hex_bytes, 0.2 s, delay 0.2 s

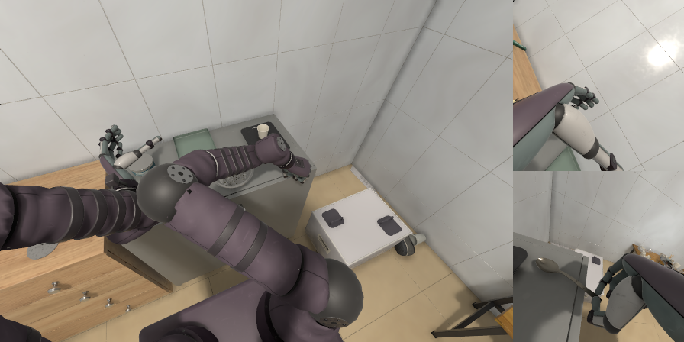R 150 671 521, -1 99 16, 100 0 9, 0, tips 17 31 121, 17 50 123, 7 36 69, -9 35 61, -22 34 55. L -333 391 449, 26 -16 95, 96 2 -26, 114, tips 15 24 137, 21 -109 141, 4 -109 141, -13 -110 136, -28 -111 118. Camera 693, 0 77 63, 100 0 0

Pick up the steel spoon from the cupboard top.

80A7518037B48039D2FFF800800800800800800800800800800800800800800800800800800800800800000800800800800800800800800800800800800800800800
